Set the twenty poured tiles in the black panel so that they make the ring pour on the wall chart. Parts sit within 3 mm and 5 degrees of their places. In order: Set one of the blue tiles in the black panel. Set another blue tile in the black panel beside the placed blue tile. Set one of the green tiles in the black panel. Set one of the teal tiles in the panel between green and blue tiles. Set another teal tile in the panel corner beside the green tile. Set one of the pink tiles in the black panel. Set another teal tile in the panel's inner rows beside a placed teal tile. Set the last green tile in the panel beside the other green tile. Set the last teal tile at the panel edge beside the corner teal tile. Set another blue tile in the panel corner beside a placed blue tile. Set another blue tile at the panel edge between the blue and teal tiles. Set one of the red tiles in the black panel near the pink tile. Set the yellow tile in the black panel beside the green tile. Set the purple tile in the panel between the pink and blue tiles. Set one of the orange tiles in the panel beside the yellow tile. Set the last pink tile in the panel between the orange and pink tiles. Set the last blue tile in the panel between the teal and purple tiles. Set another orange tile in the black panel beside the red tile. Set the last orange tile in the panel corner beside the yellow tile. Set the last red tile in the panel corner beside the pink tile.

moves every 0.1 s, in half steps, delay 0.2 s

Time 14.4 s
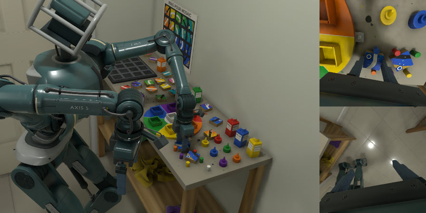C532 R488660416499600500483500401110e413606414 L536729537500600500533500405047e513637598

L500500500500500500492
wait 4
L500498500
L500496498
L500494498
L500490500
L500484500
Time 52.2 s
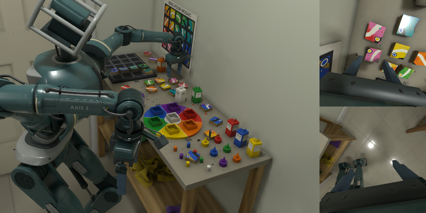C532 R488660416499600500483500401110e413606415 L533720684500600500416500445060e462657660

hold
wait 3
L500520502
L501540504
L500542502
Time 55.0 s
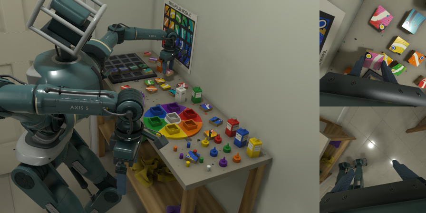C532 R488660416499600500483500401110e413606415 L518715690500600501448500415047e448656663

L402486539500414500500e420502500
L402490539500416500500e428500497
L402492541500416500500e433496494
L402494541500414500500e434498489
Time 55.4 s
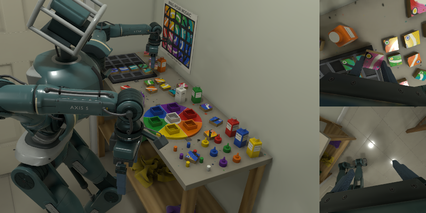C532 R488660416499600500483500401110e413606415 L497712699500600500509500400047e431656663

L402496539500414500500e438500488
L402498539500414500500
L402500541500414500500
L400502541502414500500
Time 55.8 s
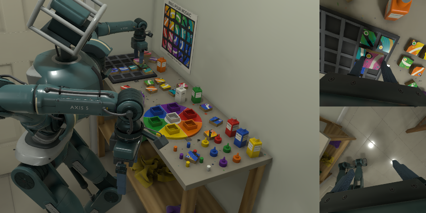C532 R488660416500600500483500401110e413605415 L476712707500600500567500425047e417656661

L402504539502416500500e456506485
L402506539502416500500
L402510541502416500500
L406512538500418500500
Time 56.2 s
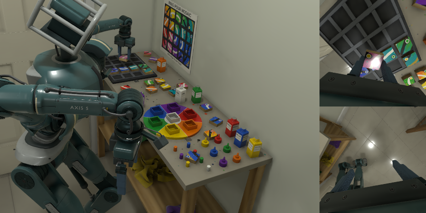C532 R488660416499600500483500401110e413606414 L454713716500600500598500480047e408656657

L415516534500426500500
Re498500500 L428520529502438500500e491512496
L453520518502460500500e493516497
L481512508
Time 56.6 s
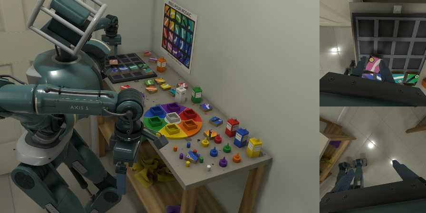C532 R488660416500600500483500401110e413606415 L436716723500600500594500534039e404657656

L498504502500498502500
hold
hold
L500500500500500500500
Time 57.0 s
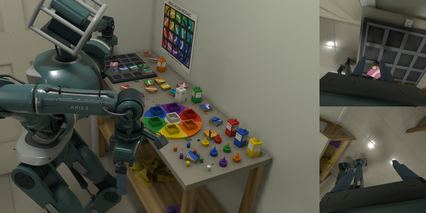C532 R488660416500600500483500401110e413606415 L434718724500600500591500541039e404658656

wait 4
L504492497500502500521
L509482492500506500500
L522478479500518500500
L536480468500530500500
L543490462498534500500
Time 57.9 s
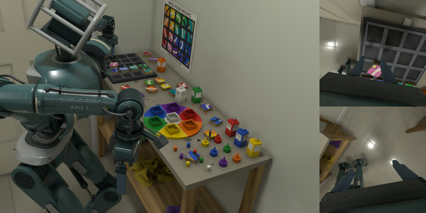C532 R488660416499600500483500401110e413606415 L435716723500600500592500538055e403656655

L539500463498532500500
L527510474500522500500
L514512487500512500500
L505508495
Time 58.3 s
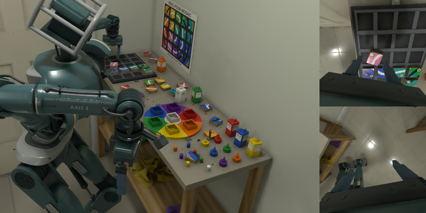C532 R488660416499600500483500401110e413606415 L444714715500600500599500516060e401655654

hold
hold
L500500500
hold
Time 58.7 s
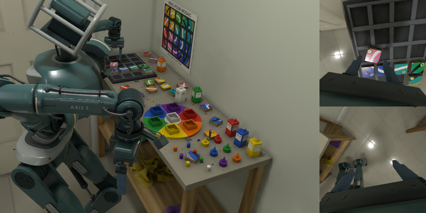C532 R488660416499600500483500401110e413606415 L445715714500600500599500513060e401655654

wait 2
L502522500e500514502
Re500504500 L502542500500502498500e502524500
L500542500
L498532500500500500500
L500520500
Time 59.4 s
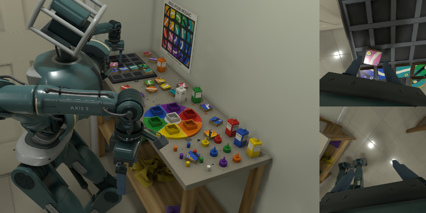C532 R488660416499600500483500401110e413606415 L445722714500600500599500512060e401659654

L502510500500500500480
hold
L500502500
hold
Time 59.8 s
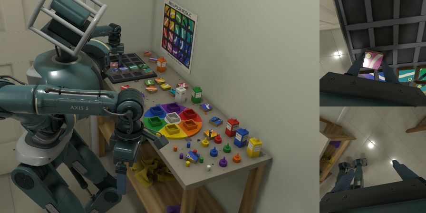C532 R488660416499600500483500401110e413606415 L445725714500600500599500512048e401660654

hold
L500500500500500500492
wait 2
L500488500
L496474503500498500500
L481462514500484500500
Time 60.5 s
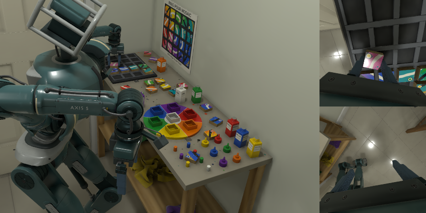C532 R488660416499600500483500401110e413606415 L445724714500600500599500512047e401659654

L463460530500470500500
L451474541500462500500
Re500500498 L452494543500460500500e514506507
L464508532502470502500
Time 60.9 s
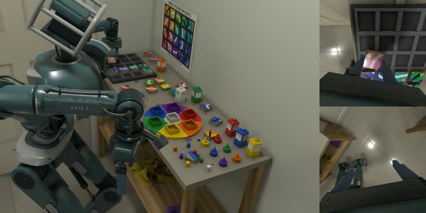C532 R488660416500600500483500401110e413606415 L438717720500600499595500530047e402656654

L479514517500484502500
L491508508500494500500
hold
L500500500
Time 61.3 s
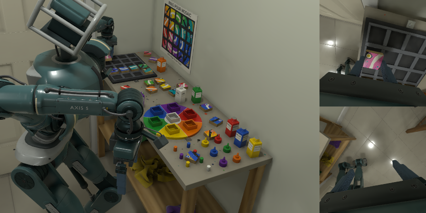C532 R488660416500600500483500401110e413606414 L433719725500600499590500544047e404658656

hold
hold
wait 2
L500514500500500502500
L498528498502500502500
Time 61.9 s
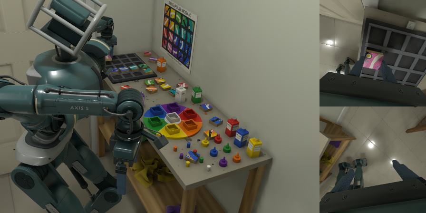C532 R488660416499600500483500401110e413606414 L433719725500600500590500544047e404658656

L498530500
L498526500
L500520500
L502514500
